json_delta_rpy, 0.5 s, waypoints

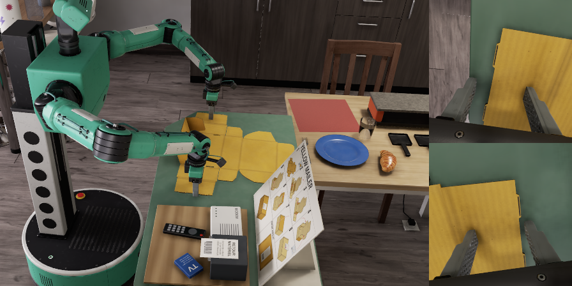R 575 -255 14, 0 4 -100, 1 -100 -4, 60. L 576 268 14, -1 -4 -100, 0 -100 4, 60. Base. Camera 731 -1631 1208, -6 81 -58, 99 10 4

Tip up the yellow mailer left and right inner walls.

{"right": {"position": {"x": -11.0, "y": 10.2, "z": -0.6}, "rotation": {"roll": 1.1, "pitch": -0.2, "yaw": -1.0}}, "left": {"position": {"x": -2.8, "y": -18.9, "z": 0.4}, "rotation": {"roll": -0.7, "pitch": 0.0, "yaw": -1.3}}, "base": {"forward": 0.1, "left": 0.1, "turn_left": 0.0}}
